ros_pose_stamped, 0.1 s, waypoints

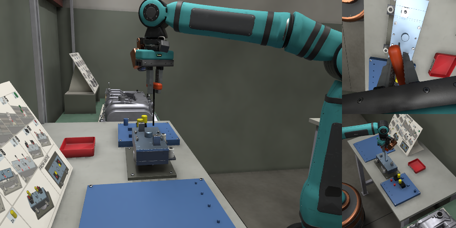R 563 -86 1117, 0 0 -100, 78 63 0, 17. Camera 450 753 1241, 7 -97 -23, -100 -8 3
pose: {position: {x: 0.5632, y: -0.0864, z: 1.1172}, orientation: {x: 0.431, y: 0.902, z: 0.001, w: 0.001}}
gripper: {position: 0.0173}

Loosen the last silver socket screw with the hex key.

pose: {position: {x: 0.5530, y: -0.1040, z: 1.1196}, orientation: {x: 0.815, y: 0.579, z: 0.002, w: 0.001}}
gripper: {position: 0.0000}
